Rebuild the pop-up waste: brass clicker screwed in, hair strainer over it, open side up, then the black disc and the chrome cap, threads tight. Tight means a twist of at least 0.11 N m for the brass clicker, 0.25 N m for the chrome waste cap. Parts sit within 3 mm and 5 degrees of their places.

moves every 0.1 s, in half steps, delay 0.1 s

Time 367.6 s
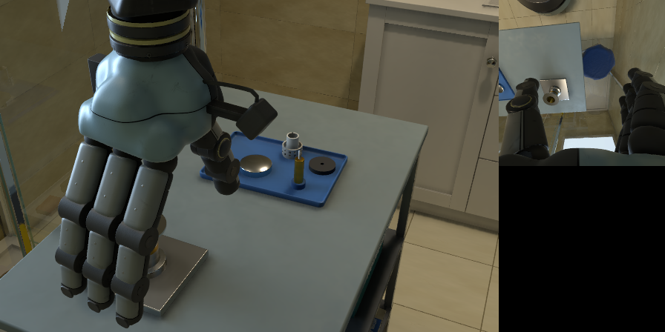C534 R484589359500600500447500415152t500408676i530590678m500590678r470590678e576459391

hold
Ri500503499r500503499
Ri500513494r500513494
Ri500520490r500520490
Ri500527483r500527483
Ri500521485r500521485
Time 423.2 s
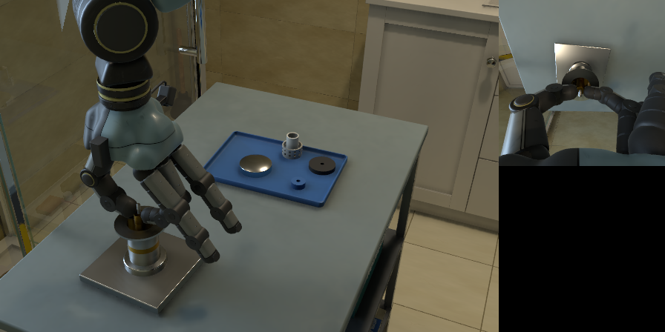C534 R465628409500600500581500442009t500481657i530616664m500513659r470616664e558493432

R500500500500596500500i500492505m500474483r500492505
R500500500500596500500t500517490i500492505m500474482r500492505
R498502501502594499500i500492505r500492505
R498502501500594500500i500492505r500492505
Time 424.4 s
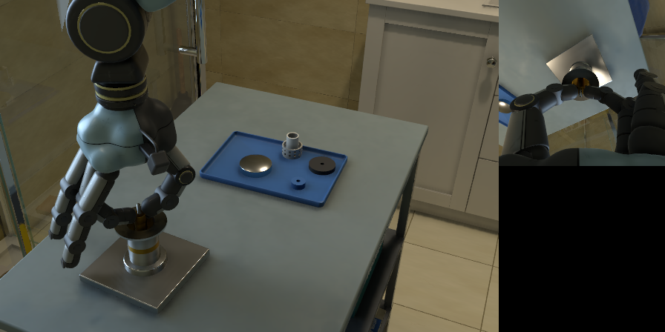C534 R464628409500600500405500468008t500481658i530599675m500513660r470599675e552484404

R503502501500600500500
R503502501500600500500
R503502501500598500500
R503502501500598500500
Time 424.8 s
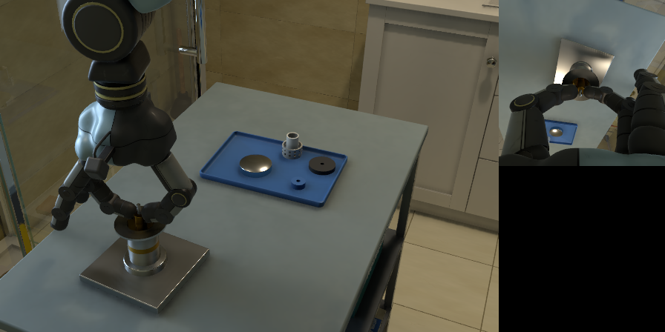C534 R464628410500600500409500541008t500481658i530599675m500513660r470599675e550483394

R503502501502600499500
R503502501502600499500
R503500501502600499500
R502500499500600500500
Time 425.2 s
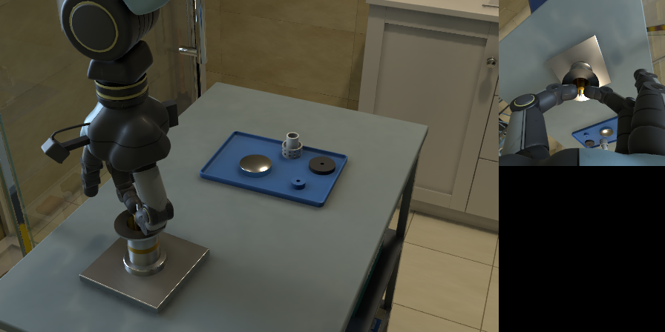C534 R465628410500600500470500596008t500481658i530599675m500513660r470599675e548484384

R502500499501600502500
R502502499503600501500
R502500499502600499500
R502500499500598500500
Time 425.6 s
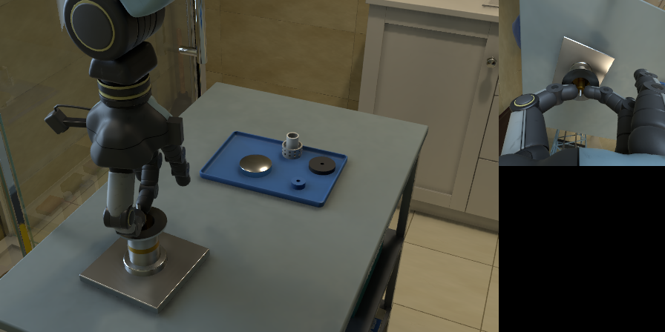C534 R465628410500600500544500590008t500481658i530599675m500513660r470599675e547485374

R502500499500598500500
R500500500502596499500
R500502500502596499500
R500502500500596500500
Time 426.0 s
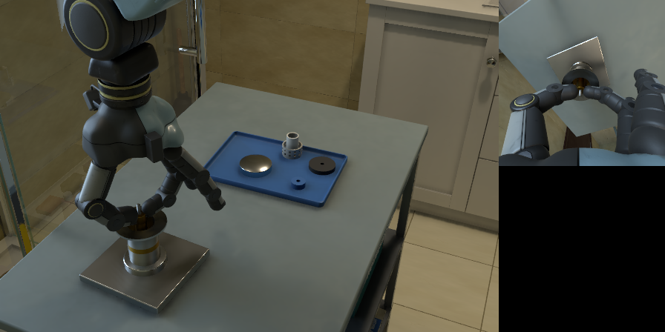C534 R465628410500600500588500547008t500481658i530599675m500513660r470599675e545488364

R500502500500586500500
R501502497500572500500
R500502496502556499500
R499502498502542499500
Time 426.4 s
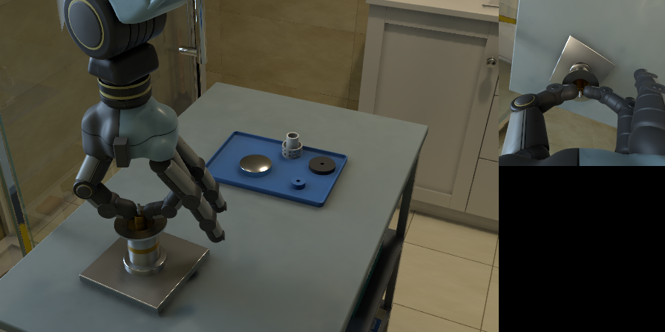C534 R466628410500600500599500485008t500481658i530599675m500513660r470599675e544492357

R499502498500524500500
R499502498500510500500
hold
hold
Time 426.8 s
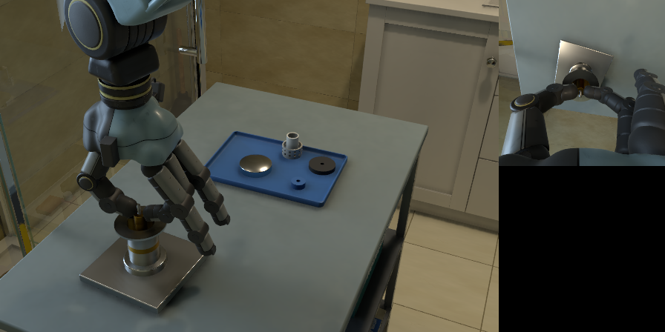C534 R466628410500600500596500473008t500481658i530599675m500513660r470599675e543492356

Rt500511494m500481489
Rt500503499m500495498
Rt500499500m500501500
hold
Rt500498500m500501500
Rt500498500m500501500
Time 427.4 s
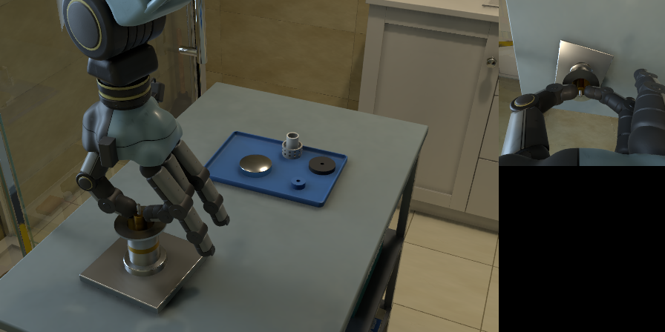C534 R465628409500600500596500473010t500481658i530599675m500514660r470599675e543493356

Rt500495500m500504500
Rt500493500i500510494m500509500r500511494
Rt500496500i500515491r500518489
Rt500499500i500519487m500504500r500517488
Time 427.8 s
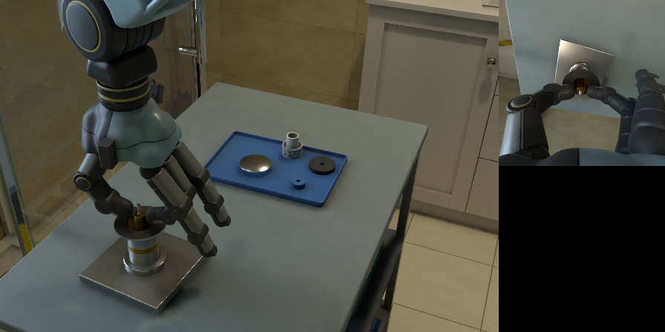C534 R465628409500600500596500473023t500475658i530608670m500521660r470609669e543493356

Rt500501500i500512491r500509493
Ri500509493r500506495
R500498500500502500500i500507494r500506495
R500490500500510500500
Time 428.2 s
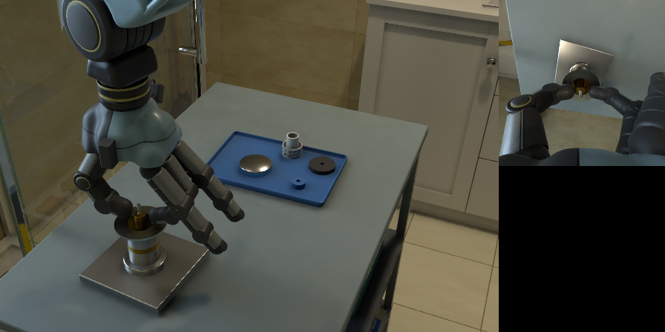C534 R465628409500600500596500472023t500476658i530623659m500522660r470616665e543493356

R499484498500514500500
R499488498r500505496
Rr500505496
Rr500505496
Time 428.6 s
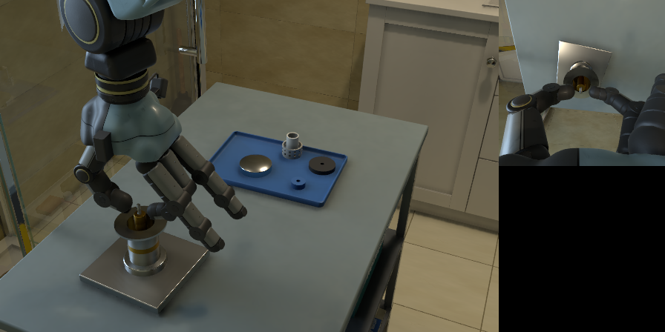C534 R465626409500600500594500467023t500476658i530624657m500522660r470620661e544492355

Rr500505495
R500500500500492500500
R501502502500466500500r500504496
R501502502500438500500r500503497
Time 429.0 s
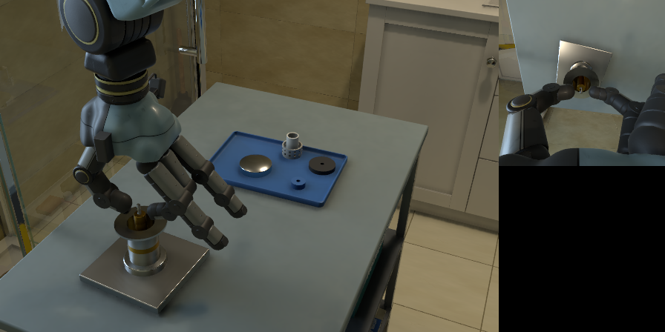C534 R465626409500600500597500477023t500476658i530624657m500522660r470620661e544491356

R502502504500418500500r500503497
R503502501499410498500
R501504502499406498500r500503497
R499504503498404501500r500503497
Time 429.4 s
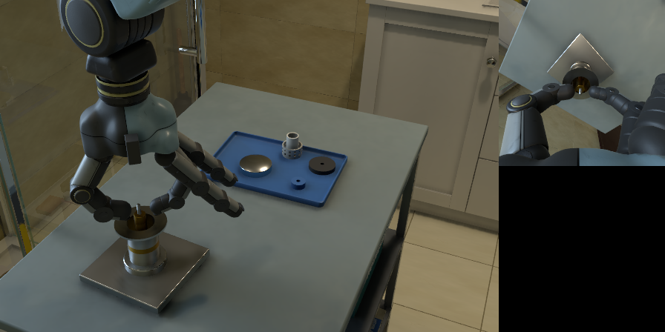C534 R465627410501600500587499549023t500476658i530624657m500522660r470618663e545488364

R499502503498404501500r500503497
R501502502500404500500r500503497
R500504500500402500500
R498504501500402500500r500505496
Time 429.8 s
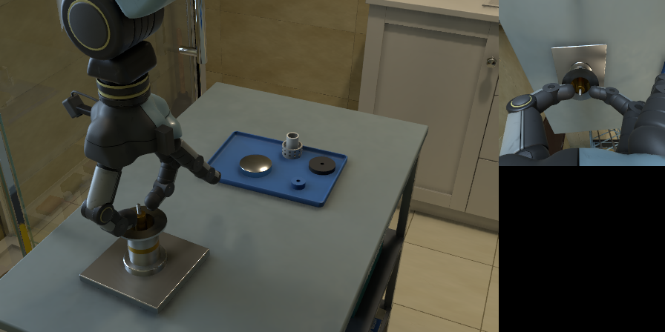C534 R465628410500600501532499595023t500476658i530624657m500522660r470616665e547485374

R499502503499402498500
R500502500497400499500r500506495
R499502498498400501500r500505496
R500500500500400500500r500504496
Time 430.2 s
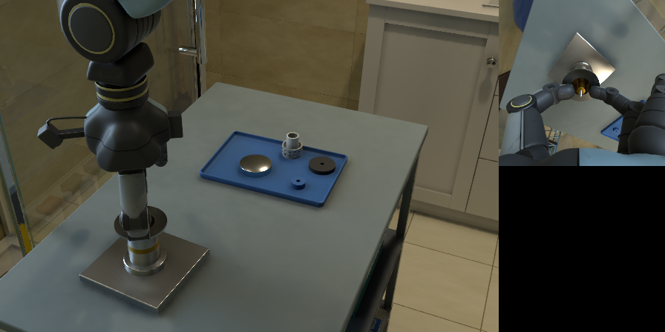C534 R465628410500600500458500591023t500476658i530624657m500522660r470622659e549484385

R499498498500398500500
R497500499499398498500r500502498
R500500500497412499500
R500500500498432501500m500499500
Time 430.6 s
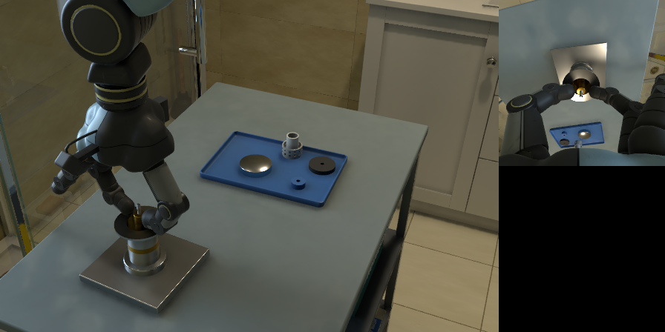C534 R465628410500600500410500543023t500476658i530624657m500522660r470624657e550483394

R500498500500456500500t500504500m500495500
R500498500500478500500t500505500m500495500
R500500500500492500500m500494500
Rt500504500m500494500
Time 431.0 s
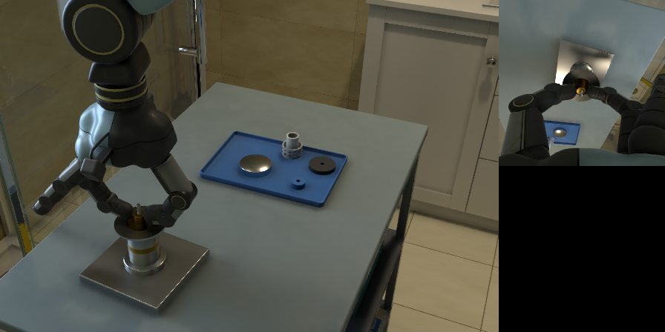C534 R465628410500600500404500528014t500480658i530624657m500517660r470625657e551483397

Rt500498500m500494500
Rt500499499m500498499
Rt500506496i500496503m500488493r500496504
R502500499500520500500t500513493i500493506m500479486r500493506
R503500501500550500500t500516491i500492506m500475483r500493506
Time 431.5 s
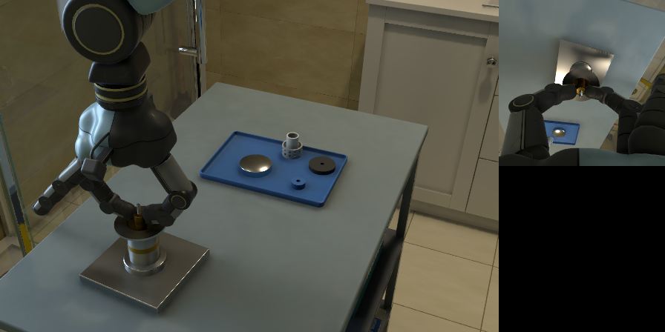C534 R464628410500600500404500529009t500481657i530622659m500513660r470623659e551483396

R503500501500574500500i500492506r500492506
R503500501500590500500t500517491i500492506m500473483r500492506
R503500501500600500500i500492505m500473482r500492506
R503502501501602502500t500517490i500492505r500492505
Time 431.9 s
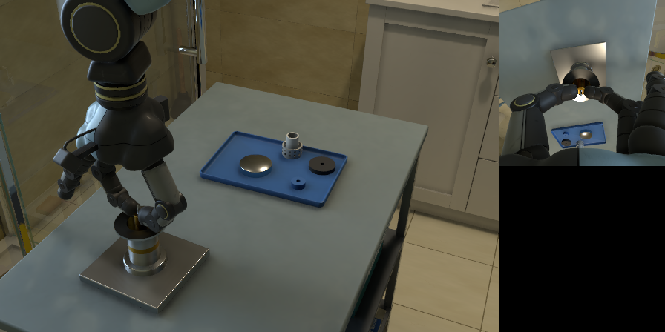C534 R465628410500600500435500576008t500482658i530612667m500513660r470613666e549483389

R503502501501602502500i500492505r500492505
R503502501500602500500i500492505r500493504
R502504499500602500500t500517489i500492505r500493504
R502504499502602499500i500493504
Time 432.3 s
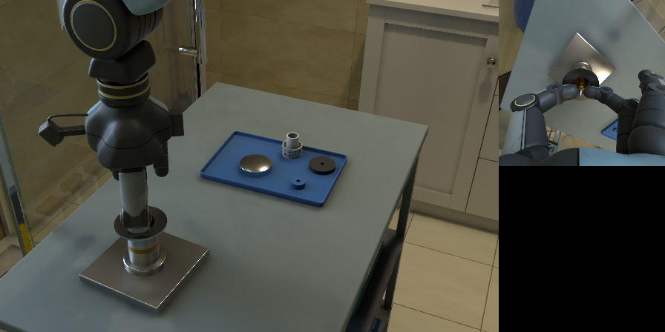C534 R465628410500600500513501599008t500482658i530601674m500513660r470603673e548484379

R504504498502602499500r500495502
R502504499500602500500
R502504499500602500500i500499500m500474482r500497501
R502504499502602499500r500496501
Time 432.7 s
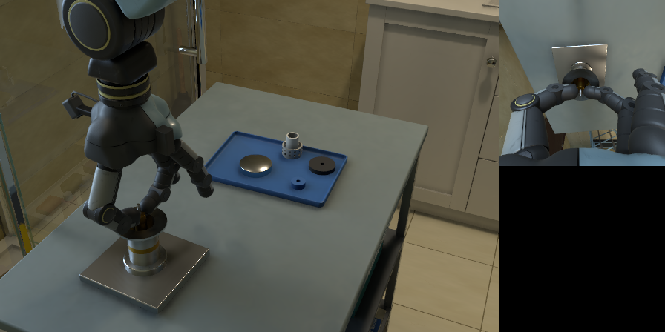C534 R465628410500600499577501564008t500482658i530597676m500513660r470597675e546487369

R504504498502600499500
R502504499502598499500i500498501
R502504499500588500500
R501504497500574500500
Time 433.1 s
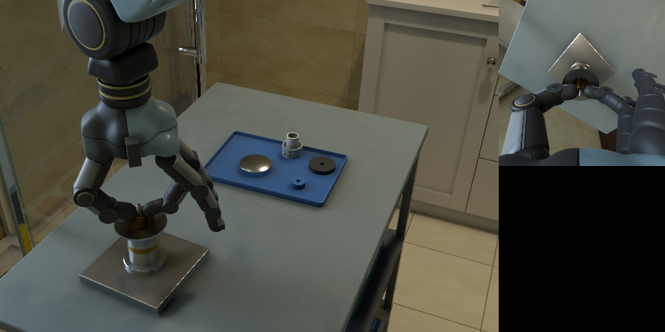C534 R465628409500600500600500506008t500482658i530596676m500513660r470594676e544490360

R500502500502556499500
R500504500502542499500
R500504500500526500500
hold
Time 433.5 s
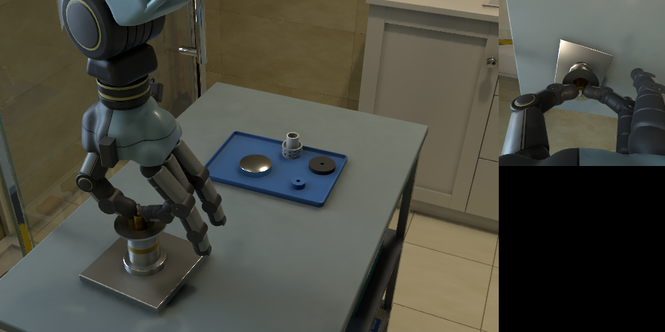C534 R465628409500600500595500469008t500482658i530595677m500513660r470594676e543493355

hold
Rt500512492m500481488
Rt500504498m500494497
Rt500499500m500500501
Rm500501500
Rt500498500
Rm500502500
Rt500496500i500504498m500505500r500504498
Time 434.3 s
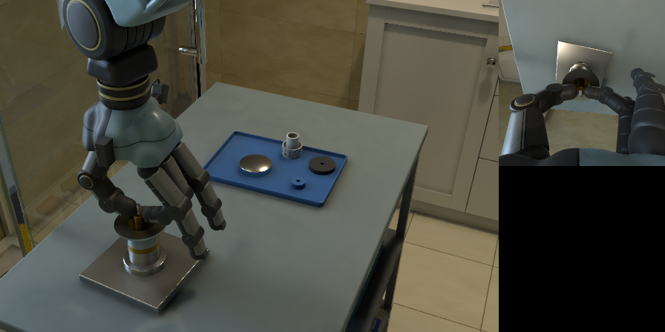C534 R465628409500600500594500467010t500480658i530595677m500514660r470594676e543493355

Rt500493500i500514493m500509500r500513494
Ri500517491r500520489
Rt500498500i500520487m500504500r500516490
R500496500t500501500i500515488r500514490
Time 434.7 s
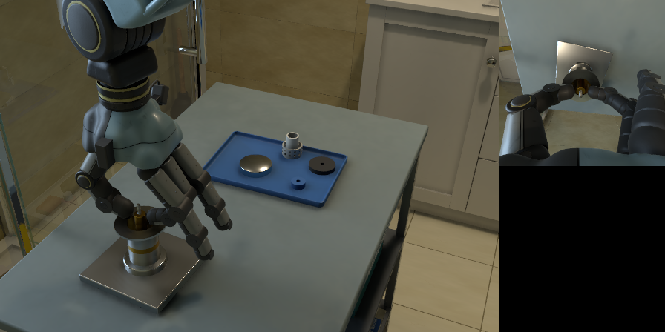C534 R465628409500600500594500467024t500475658i530609669m500522660r470609668e543493355

R500490500i500511491m500499500r500510493
R500484500i500507494r500507495
R500488500r500506496
Ri500502498
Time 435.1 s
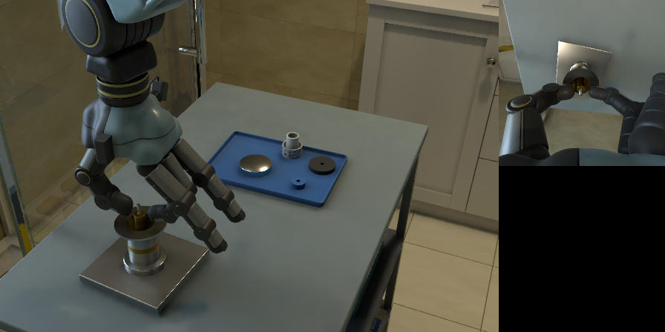C534 R465626409500600500594500467023t500476658i530623658m500522660r470621660e544492355

hold
R500500500
R500498500t500498500m500502500
R500492500t500497500m500503500
R500482500t500498500m500502500
